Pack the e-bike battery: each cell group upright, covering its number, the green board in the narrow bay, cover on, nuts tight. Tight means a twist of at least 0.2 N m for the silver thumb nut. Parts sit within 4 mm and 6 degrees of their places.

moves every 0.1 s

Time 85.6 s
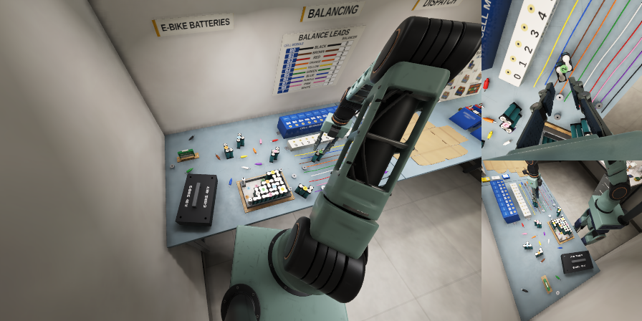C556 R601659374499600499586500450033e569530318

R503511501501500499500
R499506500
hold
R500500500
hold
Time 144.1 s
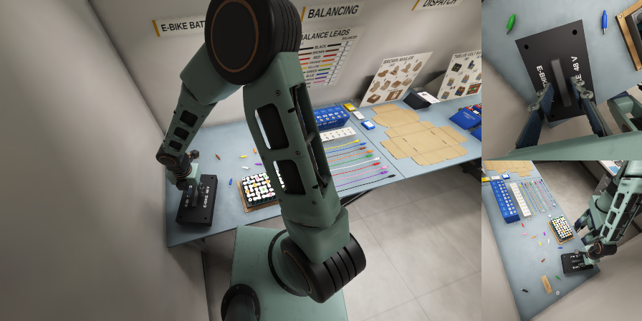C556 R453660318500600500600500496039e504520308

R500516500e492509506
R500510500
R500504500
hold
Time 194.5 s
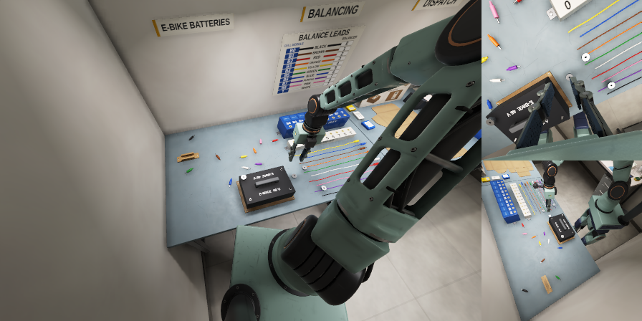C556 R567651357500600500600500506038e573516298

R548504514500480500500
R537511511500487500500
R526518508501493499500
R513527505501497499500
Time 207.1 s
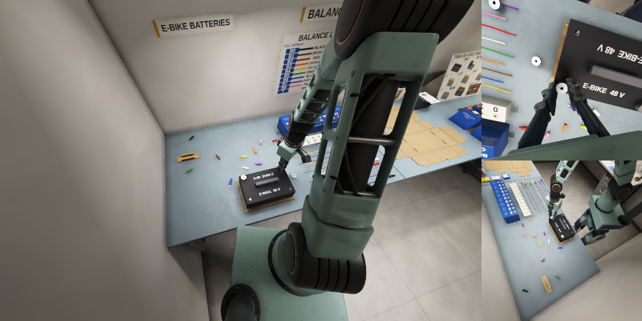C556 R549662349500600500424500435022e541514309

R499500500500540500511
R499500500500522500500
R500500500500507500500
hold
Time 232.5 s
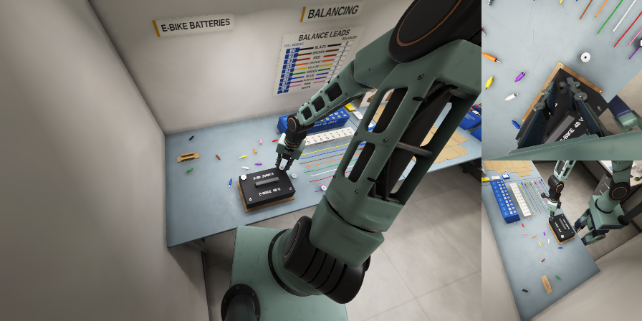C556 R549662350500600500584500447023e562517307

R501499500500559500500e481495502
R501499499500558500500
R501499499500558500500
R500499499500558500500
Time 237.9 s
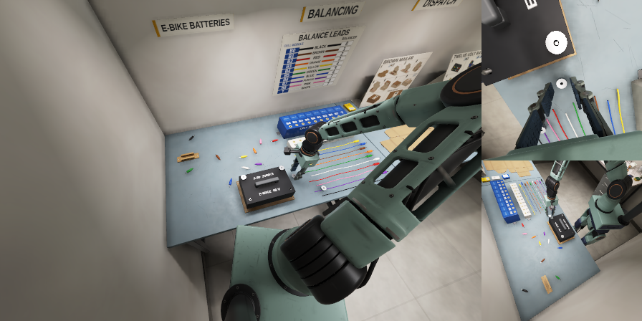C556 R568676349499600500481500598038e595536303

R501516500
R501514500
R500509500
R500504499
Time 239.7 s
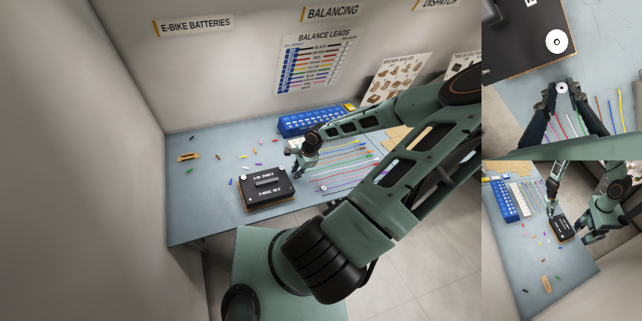C556 R569676349500600500482500598023e595535302

R500456500e496475474
R499456498e495476473
R495463491500497500500e493478474
R491473482500491500500
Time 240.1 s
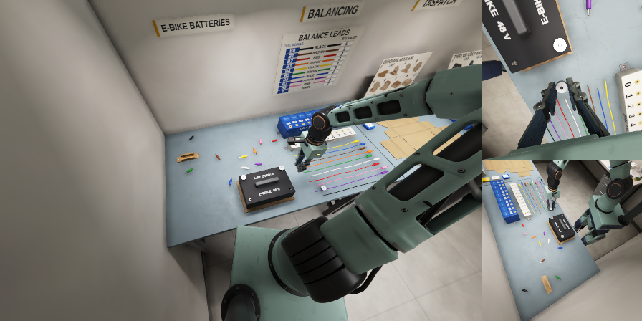C556 R568658349500600501481499598023e592524291

R485484471499477500500
R482493465499464500500
R482499465499462500500
R483502467499465500500e505497485
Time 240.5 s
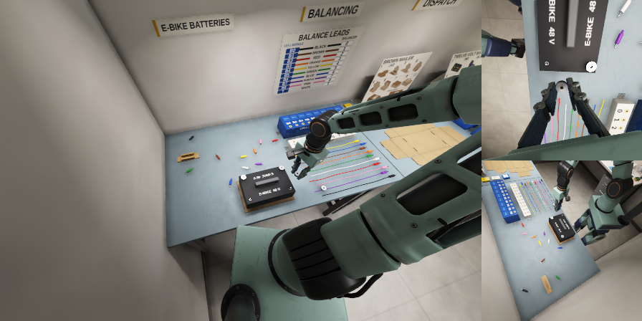C556 R561652334501600500439500579023e590518281

R486506473499475501500
R489510480499485501500
R493512488
R497511494500498500500
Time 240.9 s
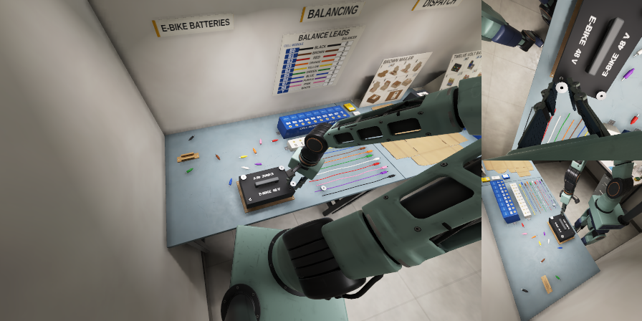C556 R556655325500600500421500561023e591519280

R499507498
hold
hold
hold
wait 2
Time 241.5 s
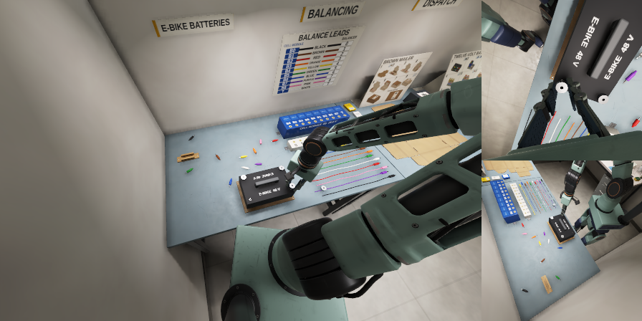C556 R555657324500600500420500560023e592520282

hold
R500502501
R500504501
R500505500
R500504500
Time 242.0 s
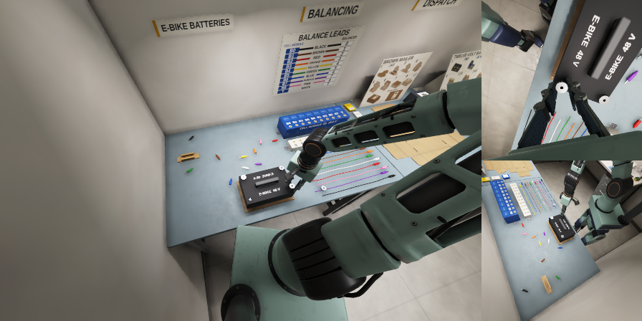C556 R556659324500600500420500560023e592521283

R499504500
R500504500
R500503500
R500503500
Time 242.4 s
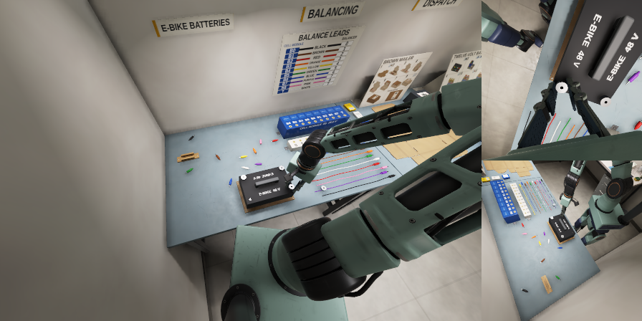C556 R556660324500600500420500560023e592521284

R500504500
R500503500
R500500500
hold
hold
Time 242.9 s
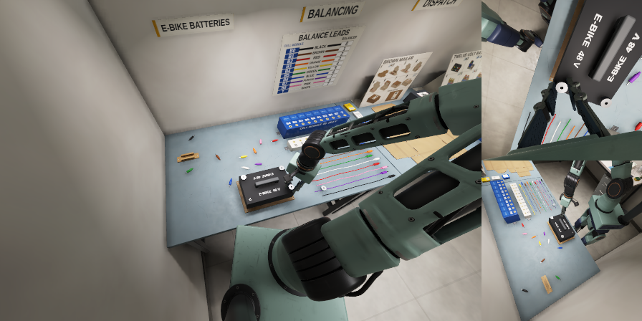C556 R555661324500600500420500560023e592522285

hold
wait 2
R500500500500516500500
R501500500500534500500
R501500500500547500500
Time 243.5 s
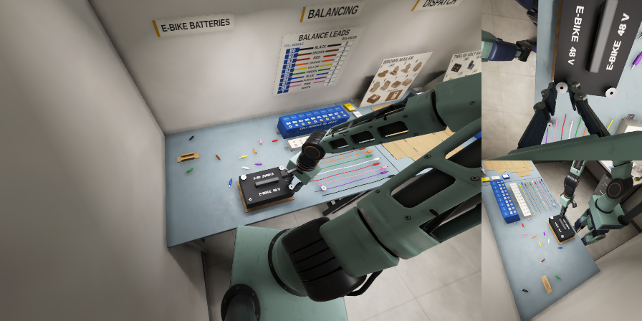C556 R556661324500600500444500583023e590520286

R501500500500554500500e483490505
R501500500500558500500
R501500500500558500500
R501500500500559500500
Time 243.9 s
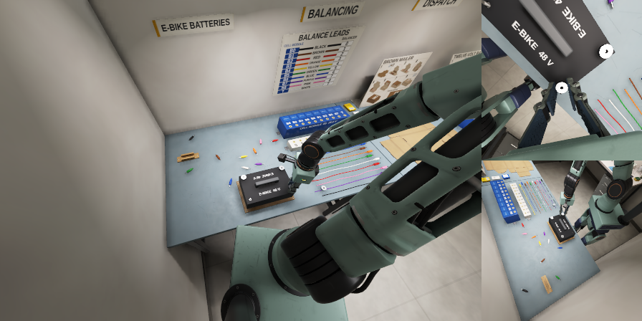C556 R556661324499600500517500598023e582515289

R501500500500558500500e481491506
R501500500500559500500
R501500500500558500500
R501500500500559500500
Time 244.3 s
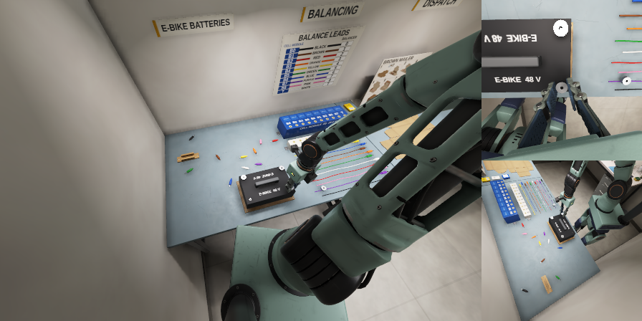C556 R556661324499600500587500550023e573512291

R501500500500560500500
R501500500499559500500e482496505
R501500500499558500500
R501500500500559500500
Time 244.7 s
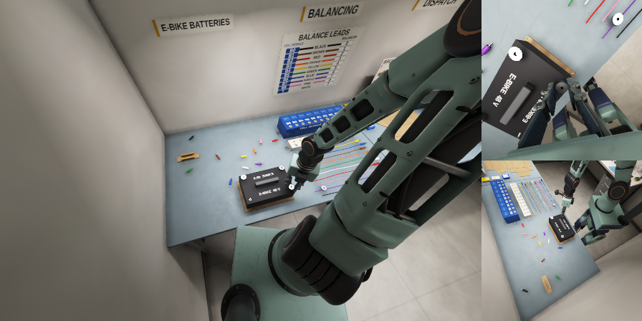C556 R556661325499600500588500453023e564509294

R501500500500559499500
R501500500500558500500e485497505
R501500500500559500500
R501500500500557500500
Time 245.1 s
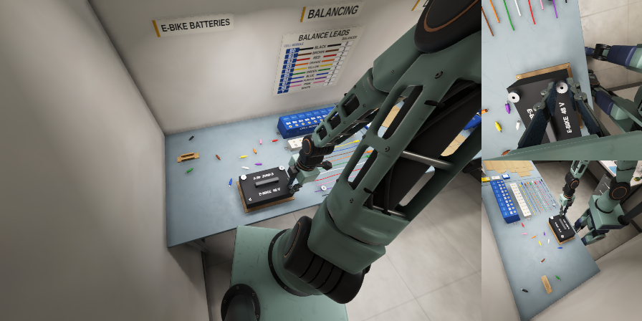C556 R556661324499600500520500402023e557508296

R500500500500557499500
R500500500500559499500
R500500500500558500500
R500500500500557500500e490499502
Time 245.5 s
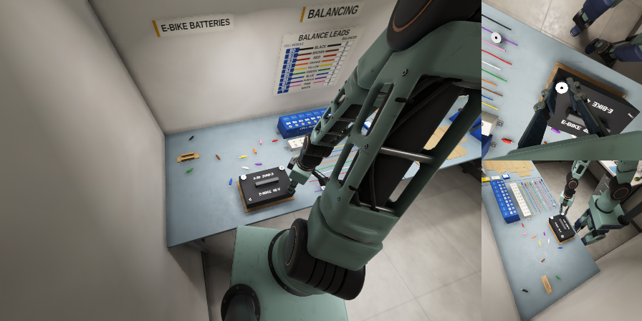C556 R556661324500600500437500422023e550508298

R500500500500556500500
R499500500500550500500
R499500500500539500510
R499500500500523500500
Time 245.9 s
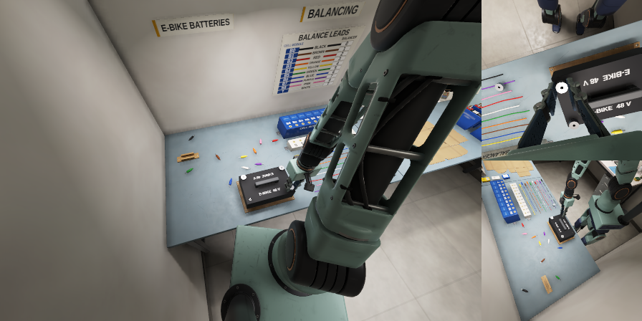C556 R556661324500600500402500480026e546508299

hold
hold
hold
hold
R500500500500484500500
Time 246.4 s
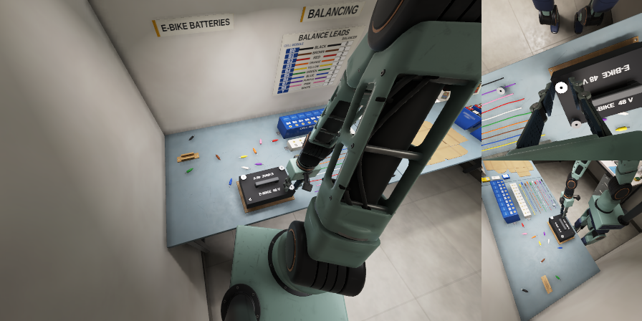C556 R556661324500600500402500482033e545508299

R501500500500467500500
R501500500500454500500
R500500500500446500500
R500500500500442500500
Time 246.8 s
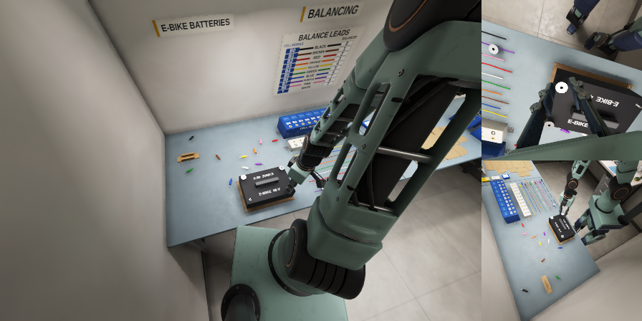C556 R556661324500600500441500419033e549508298

R501500500500441500500
R501500500500442500500e517501495
R500500500500441500500
R500500500500443500500
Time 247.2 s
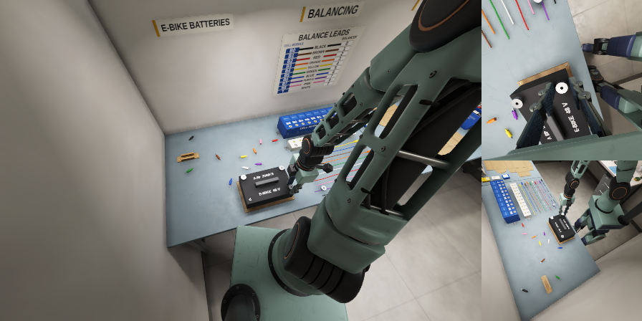C556 R556661324500600500526500403033e556508296

R500500500500442500500
R500500500500441500500e519503496
R501500500500442500500
R501500501500442500500
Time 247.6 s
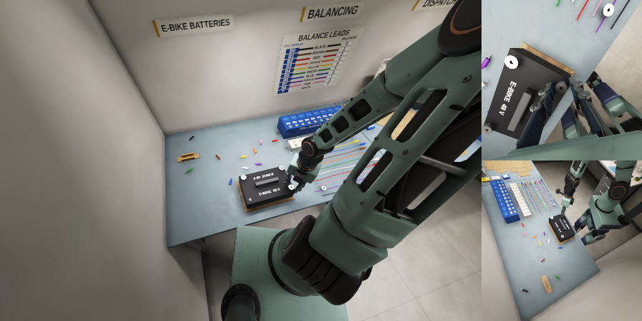C556 R556661324500600500591500459033e563509294

R500500500500442500500
R500500500500441499500e520506494
R500500500500442499500
R500501500500442500500
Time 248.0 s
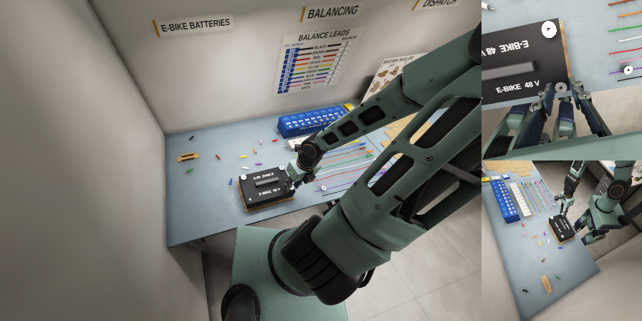C556 R556661325500600500589500545033e571511292

R500500500499442500500
R499500500499442500500
R499500500500442500500e522510493
R500500500500442500500
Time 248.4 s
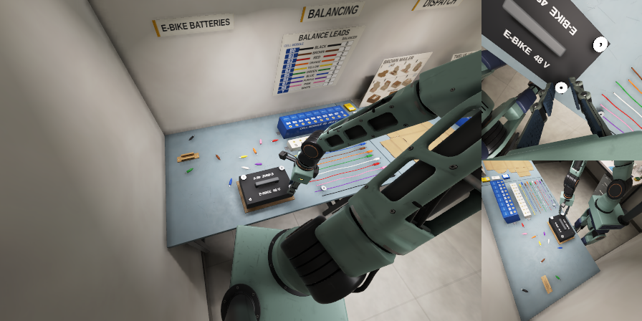C556 R556661324500600500523500597033e581515289

R500500499500442500500
R500501500500441500500
R500501500500443500500e520512494
R500500500500451500500
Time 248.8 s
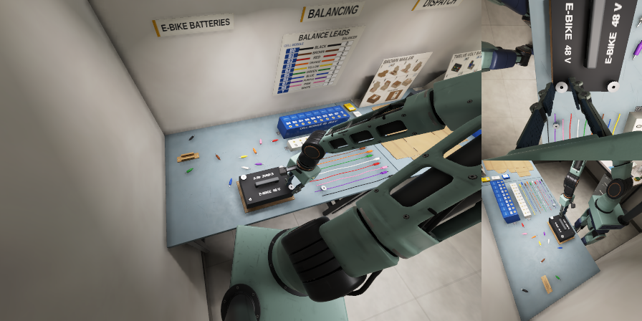C556 R556661324500600500448500585033e589520287

R500500500500461500482
R500500500500477500500
R500500500500492500500
hold
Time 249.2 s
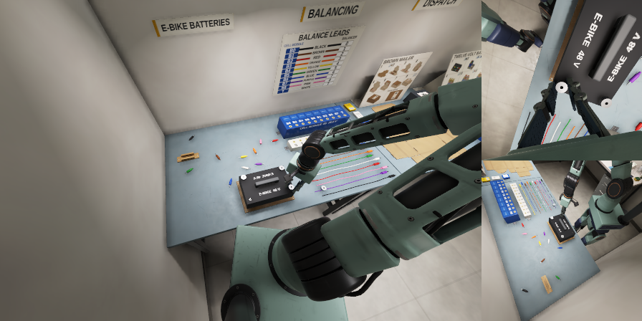C556 R556661324500600500420500560023e592522286

hold
hold
R500500500500500500490
hold
hold
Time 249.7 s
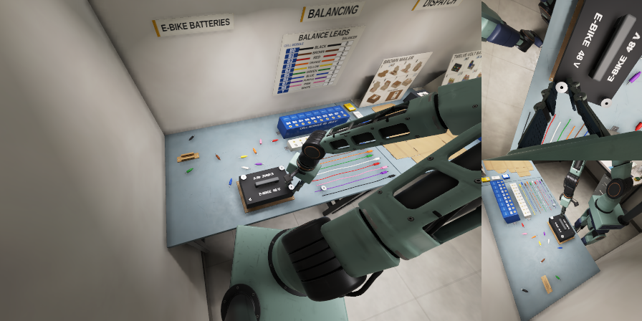C556 R556661325500600500420500560023e592522286

hold
hold
R500500499500516500500e497498501
R500500499500533500500
R500500500500546500500
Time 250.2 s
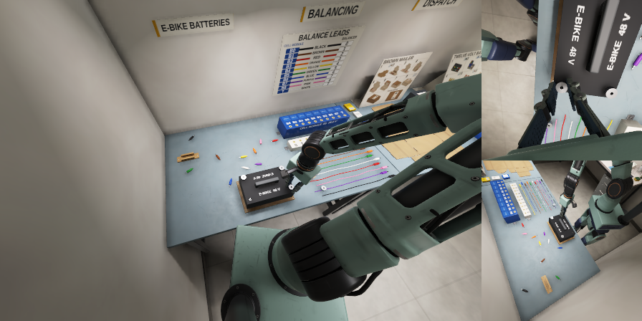C556 R556662324500600500444500583022e590521286

R500499500500555500500e483489505
R501500500500559500500
R501500500500559500500
R501500500500559500500
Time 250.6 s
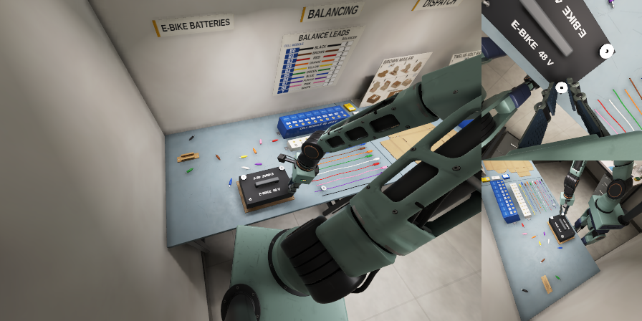C556 R556662324500600500528500596022e582516289

R501500500500558500500e481491505
R501500500500559500500
R501500501500559500500
R501500501500559500500
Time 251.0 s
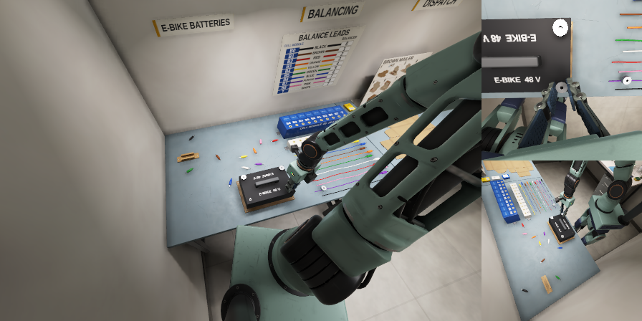C556 R556662324499600500592501539022e574512292

R501500501500559500500e481494506
R501500500500558500500
R501500500500558500500
R501500500500559500500
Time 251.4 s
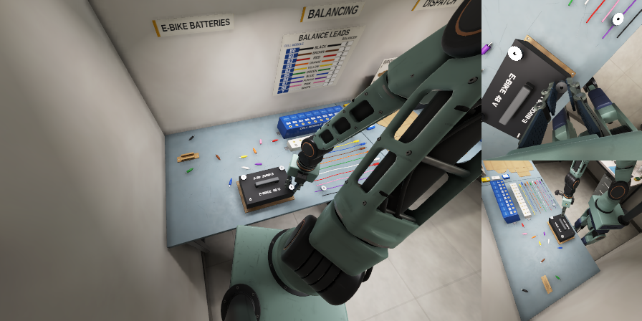C556 R556662324500600500593500464022e565510294

R501500500500559500500
R501500500500559500500e485497504
R501500500500558500500
R501500500500558500500
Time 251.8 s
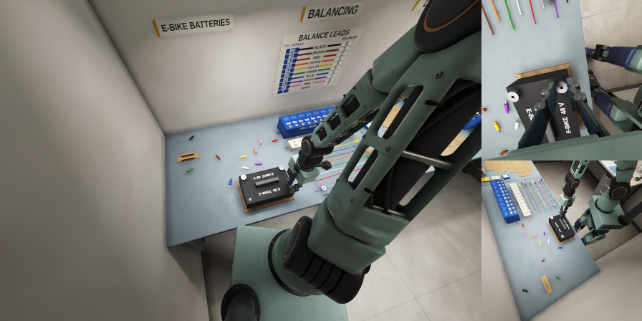C556 R556662324500600500520500402022e558509296

R501500500500559500500
R501500500500558500500
R500500499500559500500
R500500499500559500500
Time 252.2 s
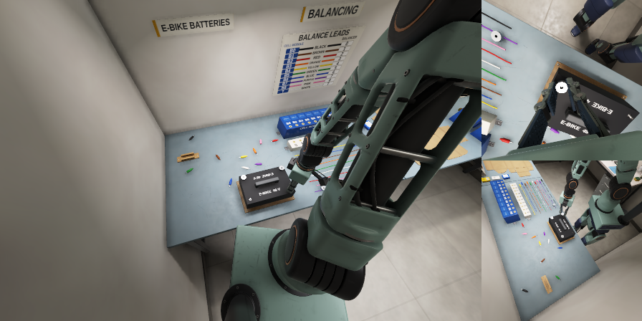C556 R556662324500600500437500423022e551508298

R500500499500558500500e488499502
R500500499500549500500
R500500499500539500511
R500500499500522500500
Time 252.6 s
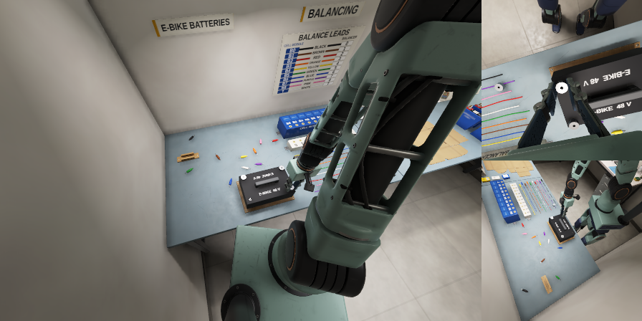C556 R556662324500600500403500475024e546508299

R499500500500508500500
hold
R500500500
hold
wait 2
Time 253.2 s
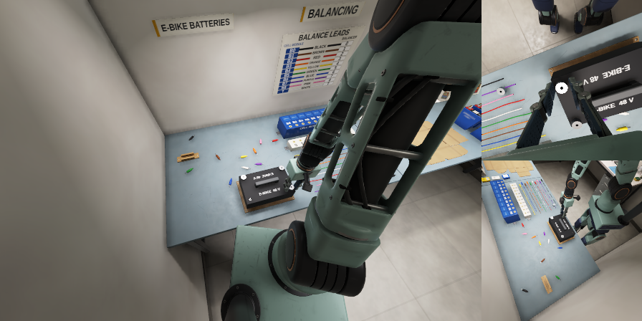C556 R556662324500600500402500482033e546508299

R500500500500484500500
R500500500500466500500
R501500500500453500500
R500500500500445500500
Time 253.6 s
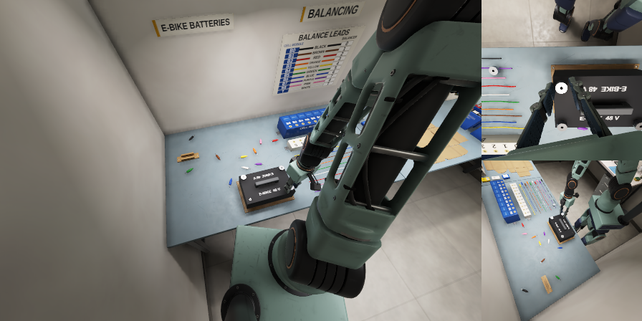C556 R556662324500600500419500441033e548508299

R500500500500443500500e515500496
R501500500500442500500
R501500501500442500500
R500500501500441500500
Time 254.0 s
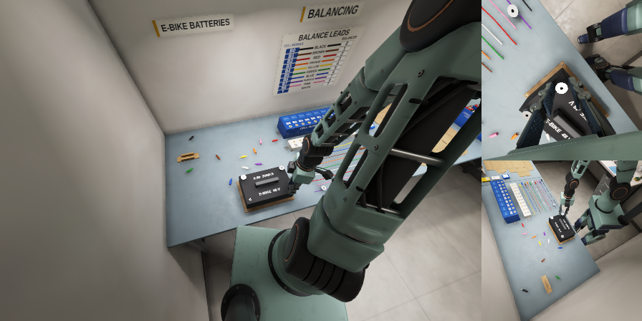C556 R556662324500600500493500400033e554508297

R500500500500442500500e517502495
R501500500500443500500
R501500500500442500500
R500500501500442500500e518503495
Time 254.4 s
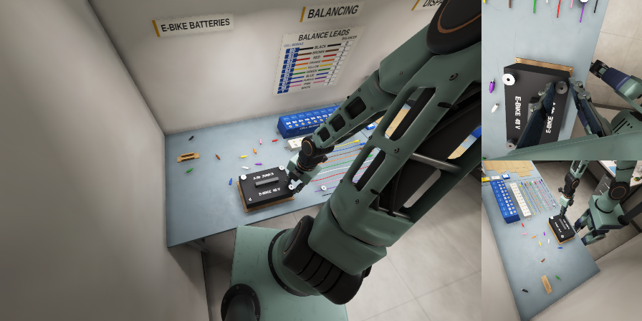C556 R556662324500600500565500424033e561509295

R500500500500442500500
R500500500500441500500
R500500500500443500500e520505495
R499500500500442500500
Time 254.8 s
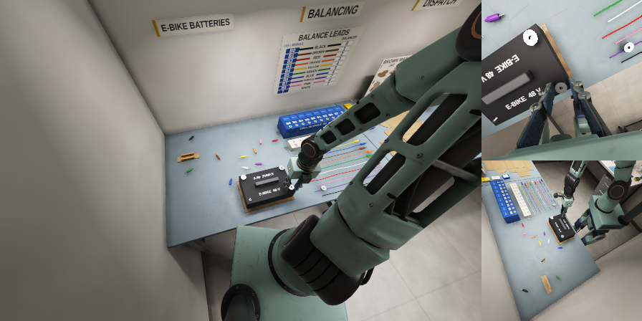C556 R556661325500600500600500503033e570511293

R500500500500442500500e522508494
R500501500500442500500
R500500500500443500500
R499500500500442499500e521510494
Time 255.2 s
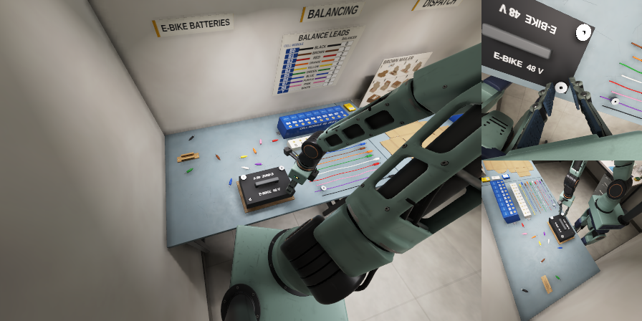C556 R556662325500600500562500578033e579514290

R500500499500441499500
R500500499500442500500
R500500500500442500500
R500500500500443500500e519512494
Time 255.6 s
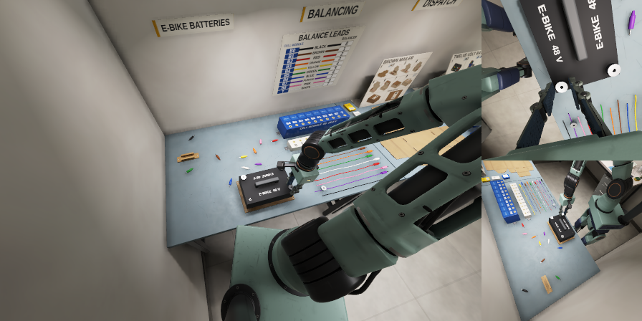C556 R556662324500600500479500598033e587519287

R500501500499450500500
R500501500500461500482
R499500500500477500500
hold
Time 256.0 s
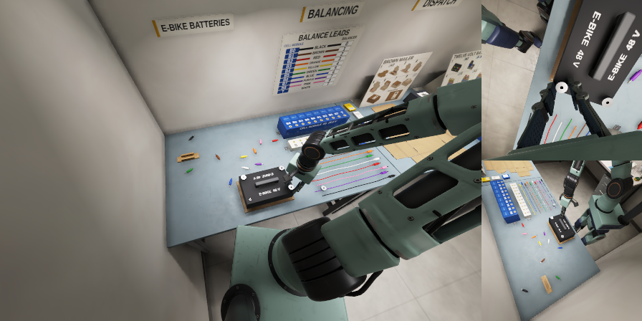C556 R556662324500600500422500562028e593522286

hold
hold
hold
R500500500500500500490
